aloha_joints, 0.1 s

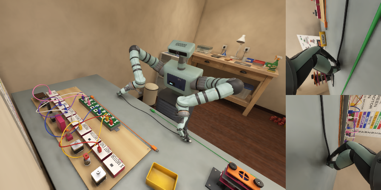R joints 139 52 -126 111 -150 98 -135, 612 -237 19, 4 -70 -71, 100 1 4, 4, tips 13 27 104, 14 50 105, 6 37 59. L joints 135 73 -126 115 -160 93 -143, 611 348 18, 3 70 -71, -100 1 -4, 4, tips 13 -27 104, 13 -50 105, 6 -37 59. Torso joints 87. Base. Camera 1184 452 565, -67 -53 -51, -67 73 12
[2.352, 1.275, -2.196, 2.008, -2.799, 1.628, -2.500, 0.05, 0.013, -0.027, 0.104, 0.013, -0.050, 0.105, 0.006, -0.037, 0.059, 2.433, 0.915, -2.205, 1.936, -2.613, 1.712, -2.351, 0.05, 0.013, 0.027, 0.104, 0.014, 0.050, 0.105, 0.006, 0.037, 0.059, 0.087, 0.000, 0.000, 0.000]

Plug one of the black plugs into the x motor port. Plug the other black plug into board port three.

[2.405, 1.284, -2.181, 2.011, -2.759, 1.655, -2.536, 0.00, 0.014, -0.041, 0.100, 0.015, -0.035, 0.100, 0.006, -0.037, 0.056, 2.469, 0.937, -2.174, 1.938, -2.592, 1.746, -2.395, 0.00, 0.015, 0.041, 0.100, 0.016, 0.035, 0.099, 0.006, 0.036, 0.056, 0.087, 0.000, 0.000, 0.000]
